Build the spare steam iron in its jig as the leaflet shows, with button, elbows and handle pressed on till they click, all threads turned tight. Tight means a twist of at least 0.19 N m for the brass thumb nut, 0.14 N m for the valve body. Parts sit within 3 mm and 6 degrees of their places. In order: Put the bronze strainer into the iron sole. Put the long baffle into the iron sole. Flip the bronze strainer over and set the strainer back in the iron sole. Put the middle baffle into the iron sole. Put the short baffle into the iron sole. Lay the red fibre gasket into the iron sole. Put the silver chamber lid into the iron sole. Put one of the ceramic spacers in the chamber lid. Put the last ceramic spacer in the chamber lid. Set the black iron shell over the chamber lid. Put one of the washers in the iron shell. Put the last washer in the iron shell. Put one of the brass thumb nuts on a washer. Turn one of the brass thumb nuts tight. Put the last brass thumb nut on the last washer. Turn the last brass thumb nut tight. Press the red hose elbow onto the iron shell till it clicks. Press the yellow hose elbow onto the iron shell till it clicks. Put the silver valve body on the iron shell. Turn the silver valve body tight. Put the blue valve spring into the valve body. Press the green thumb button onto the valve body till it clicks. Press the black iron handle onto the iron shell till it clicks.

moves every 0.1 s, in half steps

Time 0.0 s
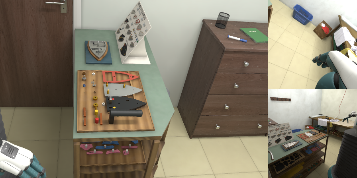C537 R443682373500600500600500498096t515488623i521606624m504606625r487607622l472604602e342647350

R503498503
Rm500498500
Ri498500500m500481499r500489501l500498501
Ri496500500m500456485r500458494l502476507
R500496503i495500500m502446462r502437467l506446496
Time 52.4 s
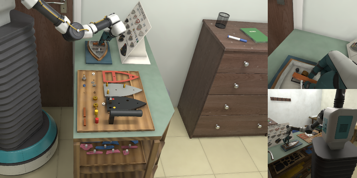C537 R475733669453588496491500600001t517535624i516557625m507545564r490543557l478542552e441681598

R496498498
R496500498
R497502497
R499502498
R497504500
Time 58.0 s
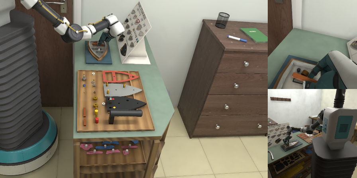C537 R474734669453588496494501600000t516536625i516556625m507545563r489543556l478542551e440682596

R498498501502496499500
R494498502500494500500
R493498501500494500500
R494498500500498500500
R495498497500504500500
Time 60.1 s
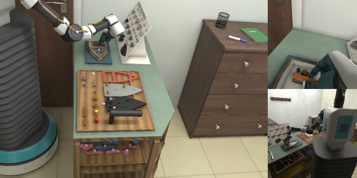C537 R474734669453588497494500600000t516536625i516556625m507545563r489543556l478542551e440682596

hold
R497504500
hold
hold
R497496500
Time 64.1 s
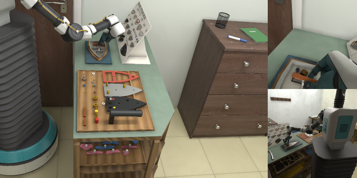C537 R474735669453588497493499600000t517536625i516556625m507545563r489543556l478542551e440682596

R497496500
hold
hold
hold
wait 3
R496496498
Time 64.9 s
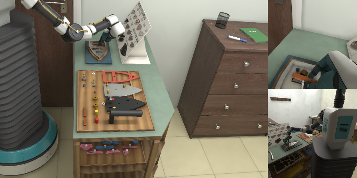C537 R474734669453588497493500600000t516536625i516556625m507545563r489543556l478542551e440682596

R499496498
R504496499500498500500
R508496501
R504498499
R500498497t500515495
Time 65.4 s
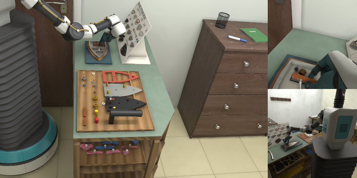C537 R476734669453588497492500600000t516536625i516556625m507545563r489543556l478542551e441681598

R500498497499496498500
R502498499499492498500
R501498504
R500496506
R498496504500504500500
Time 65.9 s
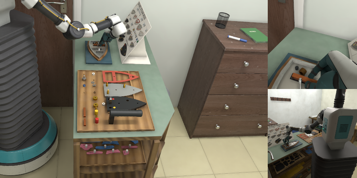C537 R476735669453588494489500599000t516536625i516556625m507545563r489543556l478542551e441680601

R495496504500508500500
R494496502502510499500
R493498501502510499500
R493498498
R493498498t502515495i502488496
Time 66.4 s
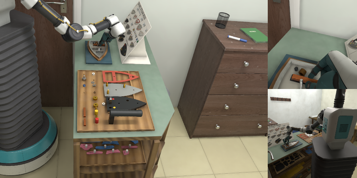C537 R475735669453588498495500600000t515536624i516556625m507545563r489543556l478542551e440682596

R495498497501496502500
R497498497501494502500
R499498498500494500500
R500498497t502513495i502486495
R500498500
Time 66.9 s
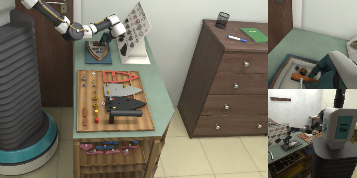C537 R475735669453588496492500600000t516537624i516557626m507545563r489543556l478542551e441681598

R498498501
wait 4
R497500500
hold
R497502500
hold
R497496500
hold
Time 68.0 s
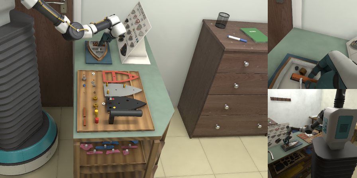C537 R476735669453588496492500600000t516537624i516557625m507545563r489543556l478542551e441681598

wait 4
Rt501511496i502489496
Rt501504499i501496499
Rt500499500i500501500
Rt500497500i499503500
R497498500t500495500i499505500
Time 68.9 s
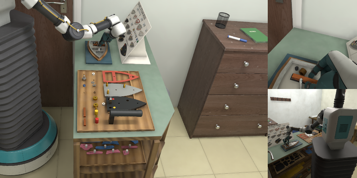C537 R476735669453588496492500600003t516534624i516559626m507545563r489543556l478542551e441681598

Rt499495500i499506500m500501503r500499502l500499501
Rt499495500i499506500m500499506r500498506l501498505
Rt498495500i499505500m499498508r500499504l500499504
Rm499499504r501497504l500499503
R497494500m500500502r501498504l500500502
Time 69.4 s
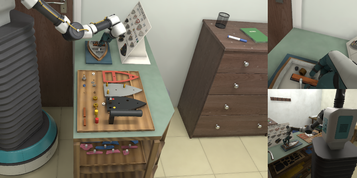C537 R476735669453588496492500600011t515529624i515565625m506544570r490540562l478540555e441681598

R497492500t499501500i500499500m500500504r500500505l501499504
Rt500508498i501492498m500500502r500501502l501500502
Rt501514497i502487496m500500498r500501498l501501499
Rt500500501i500501501m500500502r500500501l500500501
Rt501499501i500502501m500500502r500500501
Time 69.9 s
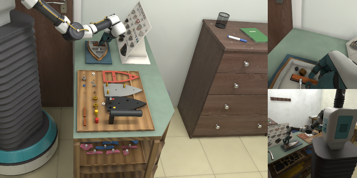C537 R476734669453588496492500600003t515534624i516560625m507543572r490540565l479539558e441681598

Rt501503499i501497499m500500499r500500499l500500499
R497488500t500497501i499503501m500500501r500500501l500500501
R496470498
R496442498t499495501
R496414498499502498500t500498500i500501500
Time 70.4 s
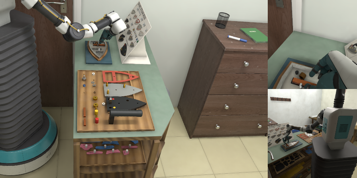C537 R475727669453588496492500600008t515530624i515563626m507543574r490540566l478539559e442680596

R496408498498508494500
R493426498496520483500
R489458499492530472500
R483480501490538467500
R481490506489542462500
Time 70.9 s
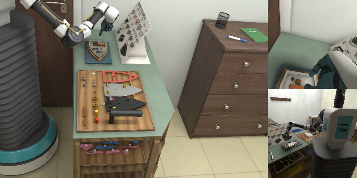C537 R474715669471596499515506599008t515530624i515563625m507544574r490540566l478539559e442679582

R481496506489544459500
R482496507491544458500
R484498506489544459500
R485498507487544461500
R487498506483544462500
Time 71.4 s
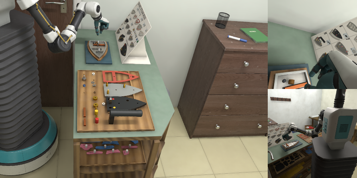C537 R472715670501600496549503587008t515530624i515563625m507544574r490540566l478539559e425695586

R487500509476544465500
R487500509468544469500
R486502512464544473500
R486502512461544476500
R488502510461544476500
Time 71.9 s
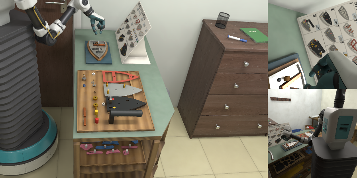C537 R470715671520591464581505558008t515530624i515563625m507544574r490540566l478539559e400701613

R489502512461544476500
R489504512462544477500
R491506511466542479500
R492512506472534482500
R494518502481522487500
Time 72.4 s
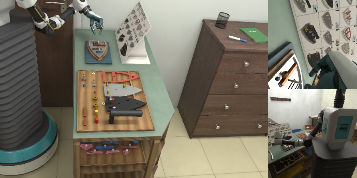C537 R469717673517573434596502526008t515530624i515563625m507544574r490540566l478539559e396694631

R494516500491510492500
R496508498
hold
hold
hold
R498522501t500497500i500504500
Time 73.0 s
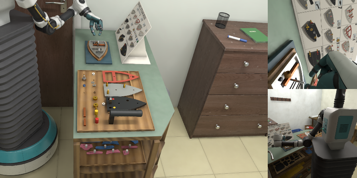C537 R468719673517571432597500524008t515530624i515563625m507544574r490540566l478539559e396693633

R500546500
R499562498
R499558498500502500500
R497540500
R497516500500500500500
